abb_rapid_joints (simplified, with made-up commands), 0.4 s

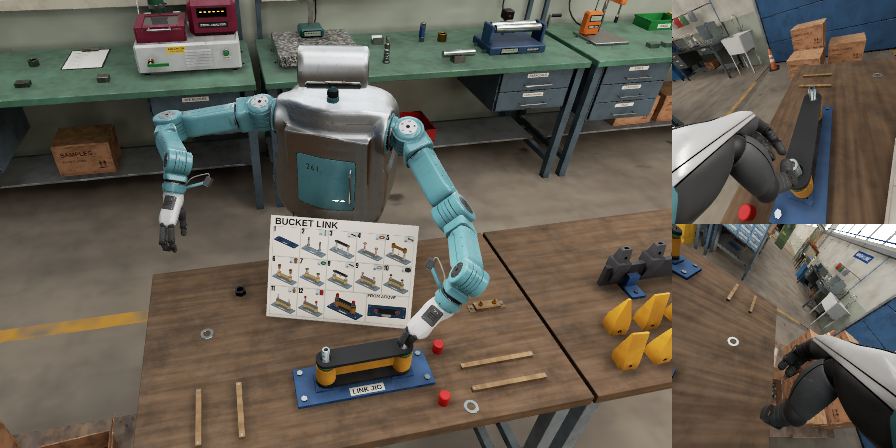R joints 76 69 -67 114 60 -68 42, 519 -317 201, 1 0 -100, 100 9 1, 57, tips 15 11 124, 24 83 126, 7 83 125. L joints 70 40 -32 46 78 -82 -19, 607 375 161, -25 -33 -91, -93 33 14, 0, tips 17 -37 108, 18 -61 108, 7 -43 72. Torso joints 306. Base. Camera 1408 439 1118, -75 -24 -62, -31 95 2
T_ROB_R: MoveAbsJ [76.1,68.6,-66.6,114.3,60.1,-67.6,42.4], v10, fine, tool0;
T_ROB_R: g_MoveTo 57.0;
T_ROB_R: Set_thumb [14.8,10.6,124.0];
T_ROB_R: Set_index [23.6,82.6,125.8];
T_ROB_R: Set_middle [6.7,82.7,124.9];
T_ROB_L: MoveAbsJ [69.9,39.6,-31.6,45.5,77.8,-82.4,-18.7], v10, fine, tool0;
T_ROB_L: g_MoveTo 0.0;
T_ROB_L: Set_thumb [16.8,-37.2,107.9];
T_ROB_L: Set_index [18.3,-60.7,108.1];
T_ROB_L: Set_middle [6.6,-43.2,72.4];
Set_torso [306.3];
Set_base [0.0,0.0,0.0];

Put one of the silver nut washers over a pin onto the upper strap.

T_ROB_R: Set_thumb [14.8,10.3,124.1];
T_ROB_R: Set_index [23.6,82.8,125.8];
T_ROB_R: Set_middle [6.6,83.4,125.6];
T_ROB_L: MoveAbsJ [60.9,51.4,-30.4,83.6,71.8,-82.3,8.3], v400, fine, tool0;
T_ROB_L: g_MoveTo 29.5;
T_ROB_L: Set_thumb [15.8,-16.2,106.9];
T_ROB_L: Set_index [16.3,-77.7,107.1];
T_ROB_L: Set_middle [6.6,-43.3,74.0];
